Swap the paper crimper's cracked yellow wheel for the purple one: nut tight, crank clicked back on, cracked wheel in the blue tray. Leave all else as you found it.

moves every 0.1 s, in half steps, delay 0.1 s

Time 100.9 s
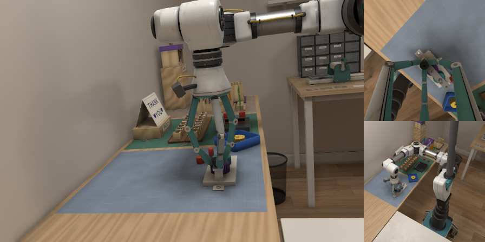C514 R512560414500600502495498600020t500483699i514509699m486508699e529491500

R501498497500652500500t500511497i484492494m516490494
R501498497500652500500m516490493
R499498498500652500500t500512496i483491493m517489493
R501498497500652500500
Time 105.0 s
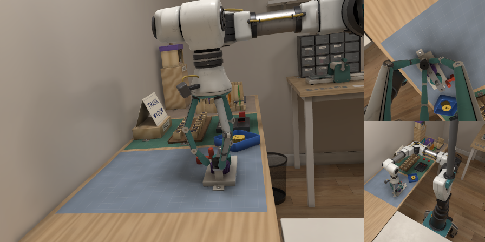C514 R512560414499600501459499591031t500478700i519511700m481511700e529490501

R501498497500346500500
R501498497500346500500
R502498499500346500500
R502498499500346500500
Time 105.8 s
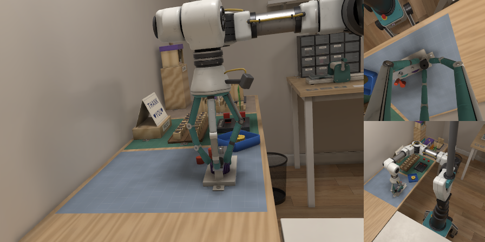C514 R512560414498600499413498450030t500479700i519511700m481511699e529490502

R501500497502434499500t500505500i495497500m504498500
R501500497500468500500t500502500i499499500m501500500
R501500497500516500500t500507498i493494497m507497498
R501500497500562500500t500512496i487490494m514493495
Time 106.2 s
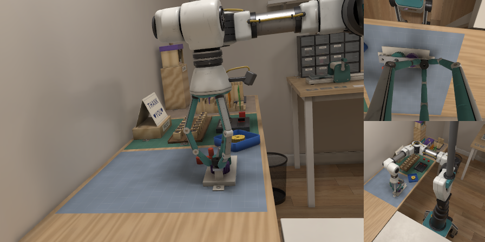C514 R512560414499600499444499417023t500482700i515510700m484508700e529490502

R501498497500604500500t500515494i483487492m518490492
R501498497500630500500m516489493
R503498497500644500500i482491493
R503498497500648500500m514489494
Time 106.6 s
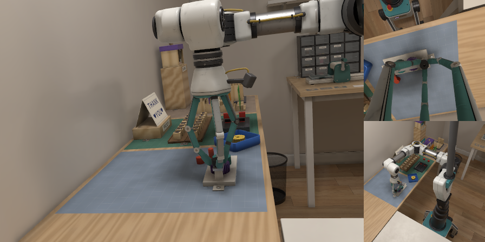C514 R512560414499600499414499449020t500483699i515507699m487509699e529490502

R503498497500650500500
R501498497500652500500
R501498496501652502500
R501498496501652502500
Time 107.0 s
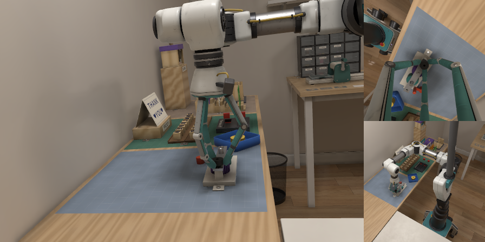C514 R512560414499600500404499527020t500483699i514508699m487509699e529490501

R501498496501652502500i482491493m515488494
R501498497500654500500
R499498498498654501500
R499498498500652500500e501498502
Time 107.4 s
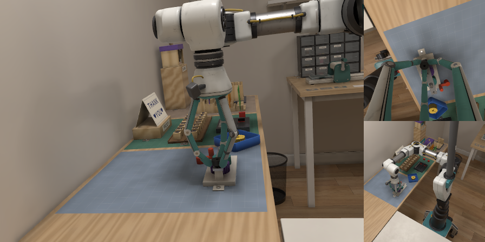C514 R513560414499600502455498589020t500483699i514509699m486509699e529490500

R499498498500652500500
R501498497500652500500
R501498497501652502500t500511497i485491494m513489494
R501498497501652502500t500512496i483490493m515488493
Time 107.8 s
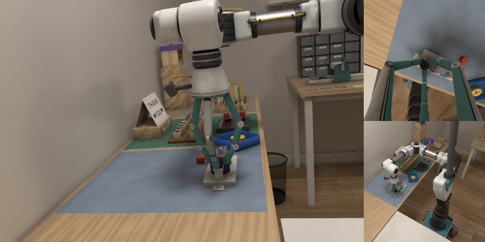C514 R512560414501600502535498593020t500484699i514509699m486509699e529490500

R501498497500652500500
R499498498500654500500
R499498498500654500500t500513496m515488493
R499498498500652500500
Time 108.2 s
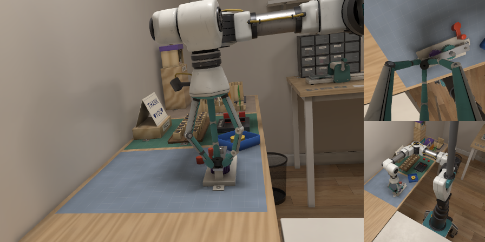C514 R513561414501600501593499537020t500483699i514509699m486508699e529491501

R501498497500652500500
R501498497500652500500
R501498497501652502500
R501498497501652502500
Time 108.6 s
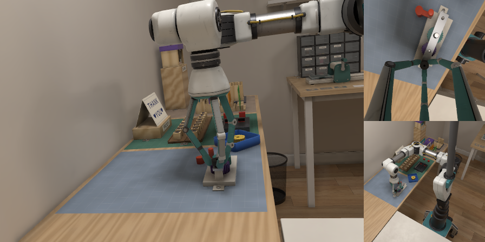C514 R513561414502600499590498456020t500483699i514509699m486508699e529491501

R502496499500654500500
R502496499500646500500
R502498499500608500500
R501498497500562500500
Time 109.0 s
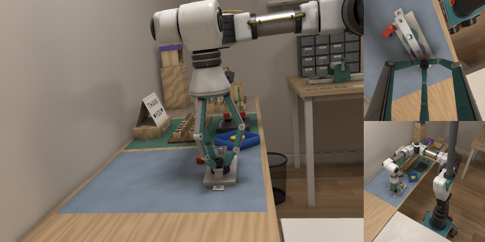C514 R512561414501600499529499404020t500483699i514509699m486508699e529492502

hold
hold
hold
hold
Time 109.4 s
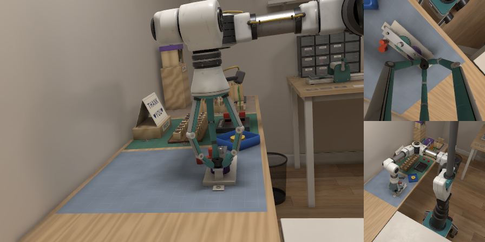C514 R512561414500600498502498400020t500483699i514509699m486508699e529492502

R501496497500494500500t500507498i491495497m507494497
R501496497500482500500t500501500i500500501m500500501
R501498497500444500500t500499500i501501500m499500500
R501498497501402502500t500499500i501501500m499501500
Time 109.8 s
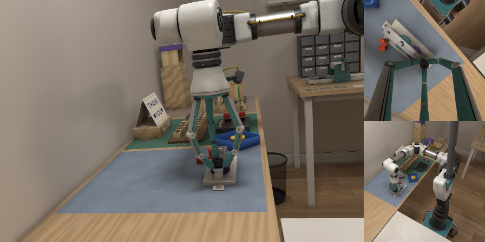C514 R512560414500600498507498400023t500482699i515509700m485509700e529492502

R501498497501370502500t500498499i501500499m499501499
R501498497503354501500t500498500i502500500m498502500
R501498497502350499500t500498500m498501500
R501498497502348499500
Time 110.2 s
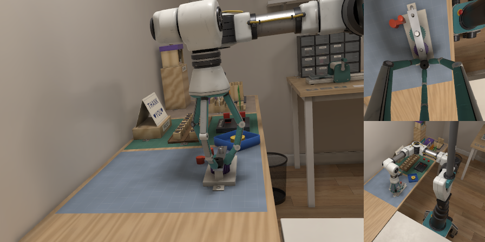C514 R512560414501600499568499427027t500479699i517510700m483510699e529491502

R501498497500348500500i502501500m499500500
R502498499500348500500m499501500
R502498499500348500500t500499500m498501500
R501498497500348500500
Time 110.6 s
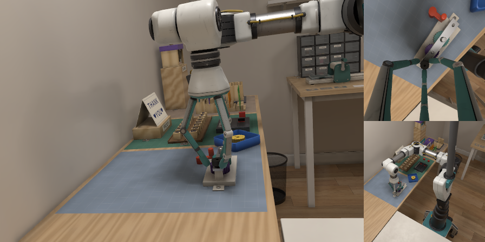C514 R512560414501600500600499500030t500479699i519511700m482511699e529491501

R501498497500348500500
R503500497500348500500
R503500497500348500500
R503498497500348500500
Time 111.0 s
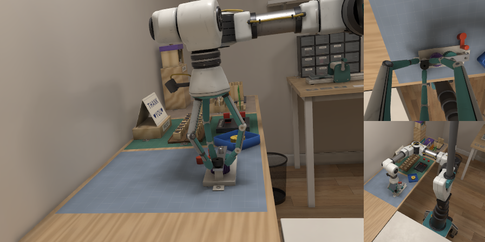C514 R512560414501600501567499574032t500478699i519511700m481511699e529491500

R501498497500348500500
R502498499501348502500
R502498499501348502500
R502498499500350500500
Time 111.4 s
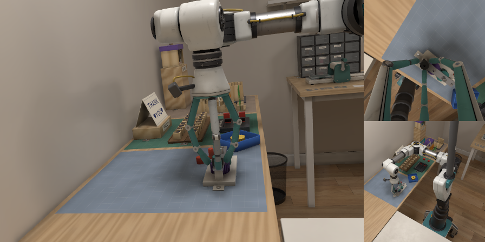C514 R512560414499600501491499600032t500478699i519511700m481511699e529490500

R501498497502350499500
R501500497502348499500
R501500497500348500500
R502498499500348500500
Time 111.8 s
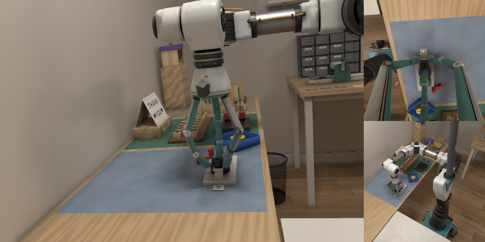C514 R512560414498600501421498561032t500478699i519511700m481511699e529490501

R502498499500348500500
R502498499500348500500
R501498497502348499500
R501498497502352499500t500502500i497498499m502499500
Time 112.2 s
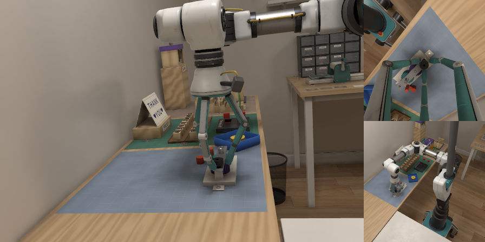C514 R512560414498600499401498483032t500478699i519511700m481511699e529490502

R501498497500372500500t500504500i495497499m504498500
R501498497500398500500t500504500i496497500
R502498499500434500500t500504500i497498500m503498500
R501498497500468500500t500499500i501500500m503498500
